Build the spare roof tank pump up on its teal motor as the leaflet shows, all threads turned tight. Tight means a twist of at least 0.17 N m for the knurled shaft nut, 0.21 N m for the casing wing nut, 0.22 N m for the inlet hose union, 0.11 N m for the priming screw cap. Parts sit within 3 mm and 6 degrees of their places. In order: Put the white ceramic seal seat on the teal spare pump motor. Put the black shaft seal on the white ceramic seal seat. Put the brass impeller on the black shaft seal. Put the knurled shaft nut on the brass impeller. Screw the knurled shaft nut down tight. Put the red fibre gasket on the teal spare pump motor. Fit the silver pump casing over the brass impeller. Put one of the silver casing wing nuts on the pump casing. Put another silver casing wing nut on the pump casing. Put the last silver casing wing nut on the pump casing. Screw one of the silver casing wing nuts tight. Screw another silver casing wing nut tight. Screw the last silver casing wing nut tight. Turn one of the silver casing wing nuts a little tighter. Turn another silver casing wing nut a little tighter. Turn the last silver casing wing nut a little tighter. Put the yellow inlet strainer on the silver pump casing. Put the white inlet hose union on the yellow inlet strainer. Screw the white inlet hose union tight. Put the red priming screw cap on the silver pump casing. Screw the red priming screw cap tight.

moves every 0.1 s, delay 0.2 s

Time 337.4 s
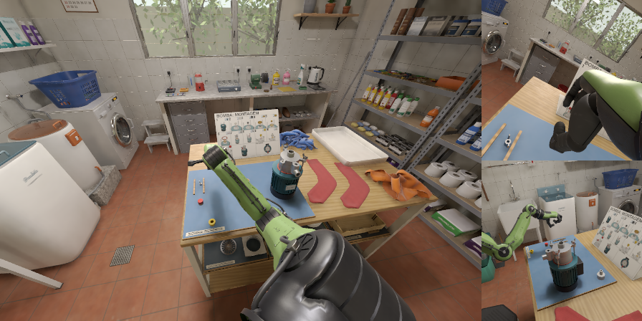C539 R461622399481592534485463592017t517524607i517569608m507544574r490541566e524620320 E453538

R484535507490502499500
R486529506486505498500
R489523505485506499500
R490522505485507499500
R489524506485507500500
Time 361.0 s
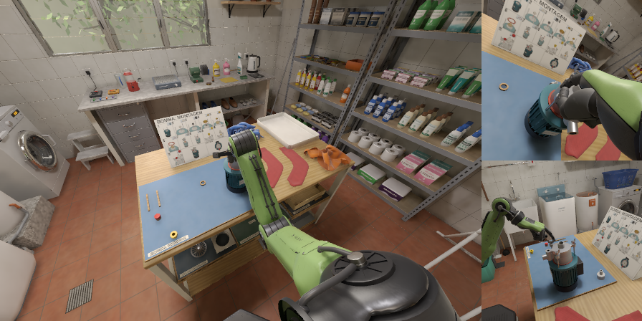C543 R492619374500600503484497599000t533578594i530612620m505540564r490538559e526622305 E473542

R507500497500502500500i497499501
R507500496500503500500
R506500496i497497501
R504501497i497497501
Ri497497501
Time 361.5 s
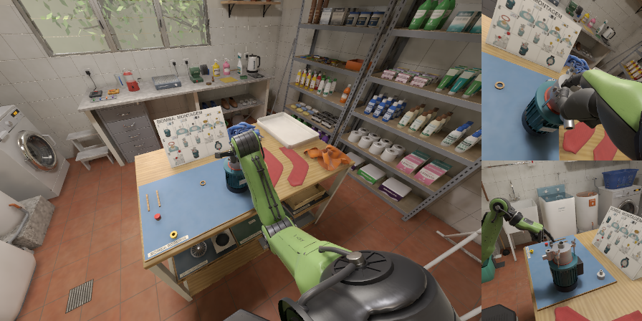C543 R495618373500600504487496599000t533578594i529615620m505540564r490538559e528623304 E473542

Ri498495502
Ri498493502
Ri498493503
Ri499493502
Ri499494502
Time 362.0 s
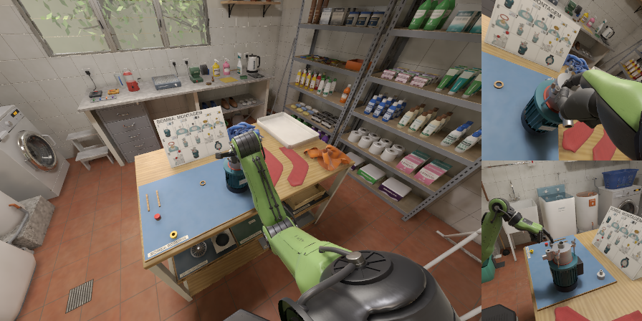C543 R495618372500600504487496599000t533578594i528612620m505540564r490538559e528623304 E473542

hold
R501501497i500495502
R502501494
R502501493500501500500
R502501492i500496502
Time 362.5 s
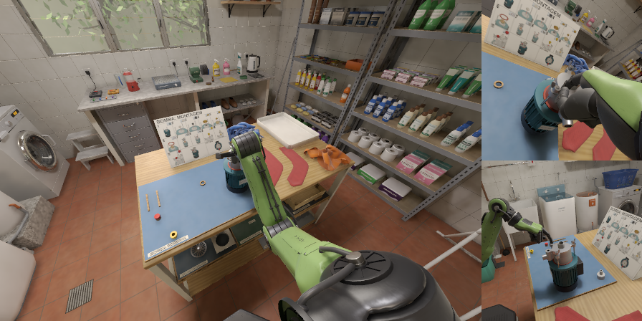C543 R496618372500600504488496599000t533578594i528610621m505540564r490538559e528623304 E473542

R501501492499500500500
R500500493
R498500494500499500500
R497500494500498500500i501497501
R496500495500498500500
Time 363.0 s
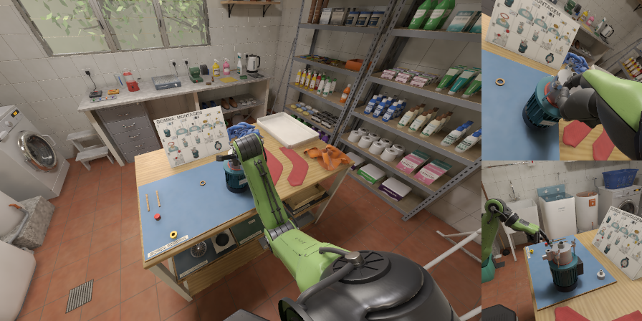C543 R496619369499600503488497599000t533578594i527608622m505540564r490538559e529624303 E473542

R495500496500498500500i502498500
R494500497500497500500i502498500
R494500498500497500500i503499500
R494500500500497500500i503502499
R493500501500497500500
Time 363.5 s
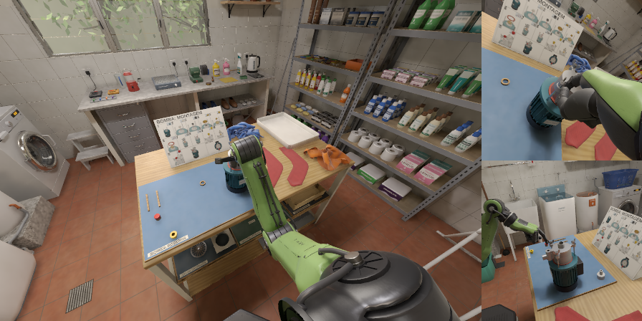C543 R494619367499600503485497599000t533578594i527605623m505540564r490538559e528625301 E473542

R493500502i503503499
R493500502500498500500i503503499
R493499503500498500500i503504499
R494500504500498500500i502505498
R496500505i501506498
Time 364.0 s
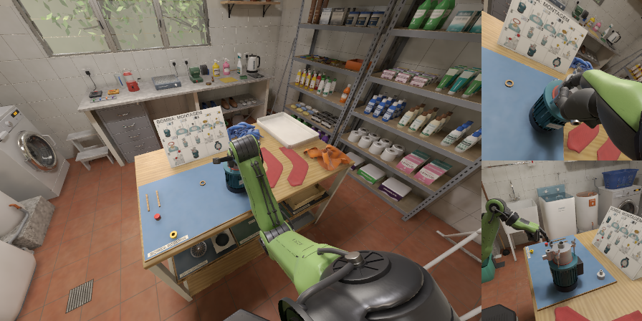C543 R492619368499600503481497598000t533578594i529606623m505540564r490538559e526625301 E473542

R497500506
R497500507i501506498
R498500507i501506497
R499500507i500506497
R501500506500501500500
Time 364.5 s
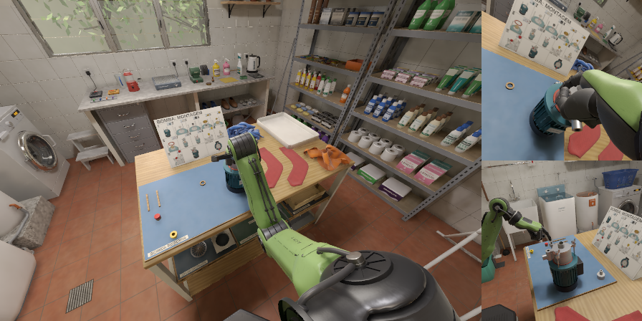C543 R490619370499600503480497598000t533578594i530608622m505540564r490538559e524624303 E473542

R503500505500502500500
R504500505
R504500504500502500500i498503499
R505500504500502500500
R506500503500502500500
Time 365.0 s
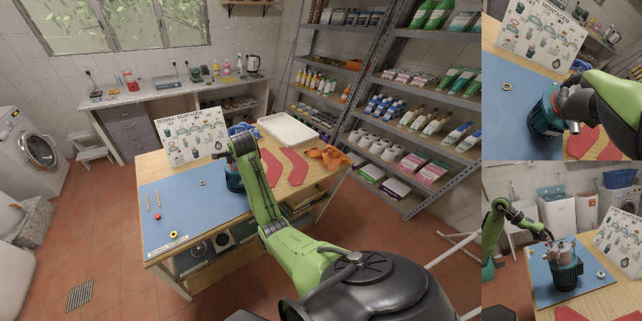C543 R491619373500600503482497598000t533578594i531611620m505540564r490538559e525623304 E473542

R506500501500503500500i497502500
R506500500i497501500
R507500499500502500500i497500501
R507500497500503500500
R507501496i497497501
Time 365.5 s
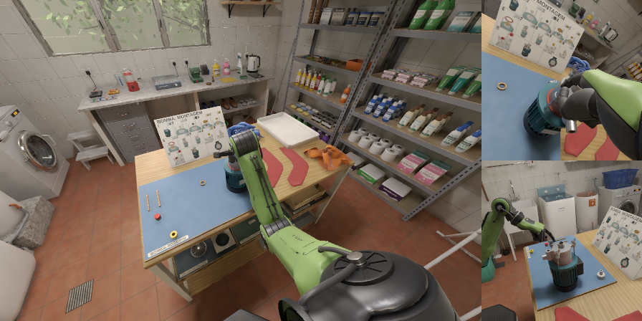C543 R493619374500600503485497599000t533578594i530613620m505540564r490538559e526622305 E473542

R506501495500502500500
R506501494i497496501
R505501494
R504500493i497495502
R502500494
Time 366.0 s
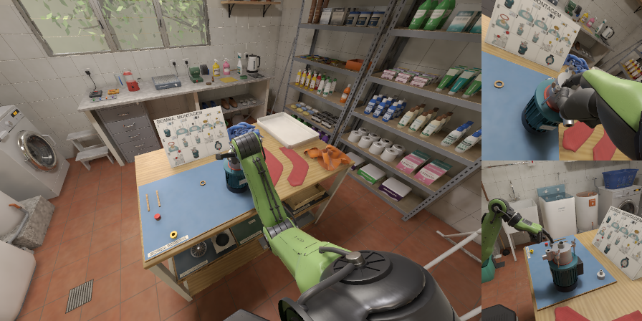C543 R496619372500600504488496599000t533578594i529614620m505540564r490538559e529623303 E473542

Ri499494502
Ri500493503
hold
Ri501494502
hold
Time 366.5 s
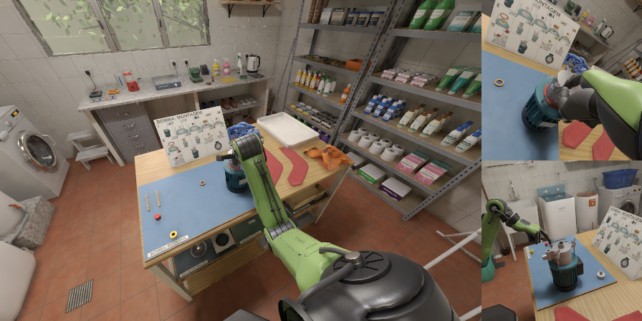C543 R496619370500600504488496599000t533578594i526611621m505540564r490538559e529624303 E473542

Ri502495502
hold
Ri502497501
R499500497
R499501494i502498500
